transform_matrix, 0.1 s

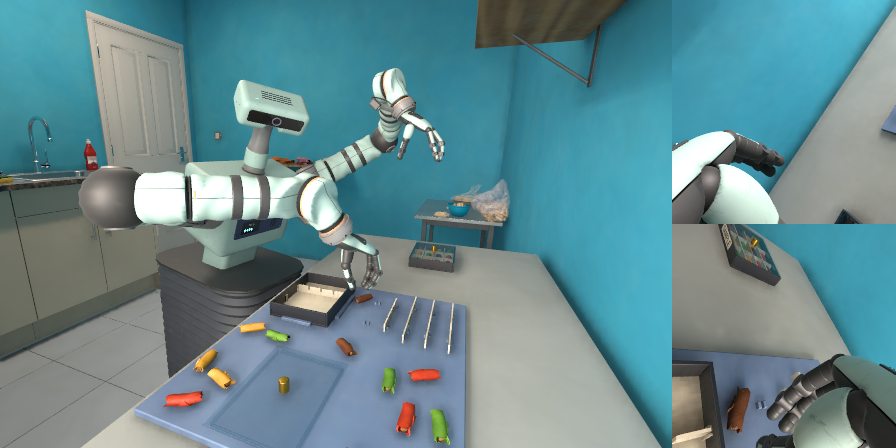R 570 -135 63, -1 1 -100, 62 78 0, 13, tips 12 26 105, 18 52 106, 3 52 106. L 562 159 301, 0 0 -100, -100 0 0, 81, tips 13 10 103, 18 -89 104, 3 -90 105. Camera 868 -657 329, -55 80 -24, 82 57 2
right matrix: -0.781 0.625 -0.006 0.570 0.625 0.781 0.006 -0.135 0.008 0.001 -1.000 0.063; gripper: 0.013; thumb: 0.012 0.026 0.105; index: 0.018 0.052 0.106; middle: 0.003 0.052 0.106
left matrix: 0.000 -1.000 -0.002 0.562 -1.000 0.000 0.002 0.159 -0.002 0.002 -1.000 0.301; gripper: 0.081; thumb: 0.013 0.010 0.103; index: 0.018 -0.089 0.104; middle: 0.003 -0.090 0.105

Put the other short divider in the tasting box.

right matrix: -0.673 0.739 0.001 0.587 0.739 0.673 0.001 -0.135 0.000 0.001 -1.000 0.063; thumb: 0.012 0.027 0.105; middle: 0.003 0.052 0.105
left matrix: 0.000 -1.000 -0.001 0.561 -1.000 0.000 0.001 0.159 -0.001 0.001 -1.000 0.302
